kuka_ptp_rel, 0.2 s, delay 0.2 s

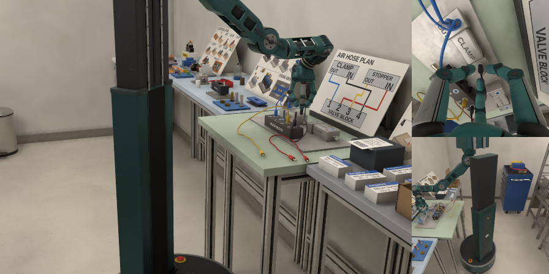R joints -52 44 47 36 -106 71, 340 426 89, 2 -1 -100, 97 -24 2, 24, tips 0 -20 153, 18 10 152, -18 10 152. Torso joints 791. Base. Camera 759 -1366 535, -40 86 -31, 91 43 1

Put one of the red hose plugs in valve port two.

PTP_REL {A1 -0.05, A2 -0.76, A3 5.92, A4 0.81, A5 -3.52, A6 3.18}
GRIP(25.1)
